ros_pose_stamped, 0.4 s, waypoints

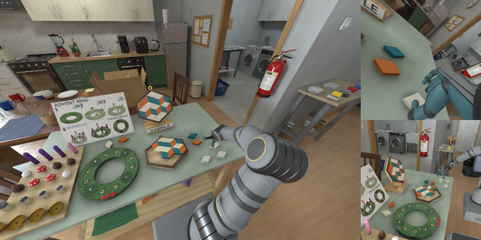R 422 -258 850, 0 1 -100, 86 -51 0, 27, tips 13 12 91, 13 67 92, 6 36 62. Base. Camera 19 126 1449, 72 -29 -63, -38 -93 0
pose: {position: {x: 0.4219, y: -0.2581, z: 0.8501}, orientation: {x: -0.868, y: -0.496, z: 0.000, w: 0.003}}
gripper: {position: 0.0270}
thumb: {thumb_x: 0.0128, thumb_y: 0.0121, thumb_z: 0.0909}
index: {index_x: 0.0130, index_y: 0.0669, index_z: 0.0918}
middle: {middle_x: 0.0057, middle_y: 0.0364, middle_z: 0.0624}
base: {forward: 0.0000, left: 0.0000, turn_left: 0.000}

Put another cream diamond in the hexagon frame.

pose: {position: {x: 0.4133, y: -0.2860, z: 0.8236}, orientation: {x: -0.886, y: -0.463, z: -0.001, w: 0.003}}
gripper: {position: 0.0273}
thumb: {thumb_x: 0.0129, thumb_y: 0.0128, thumb_z: 0.0909}
index: {index_x: 0.0129, index_y: 0.0666, index_z: 0.0918}
middle: {middle_x: 0.0057, middle_y: 0.0365, middle_z: 0.0621}
base: {forward: 0.0000, left: 0.0001, turn_left: 0.000}
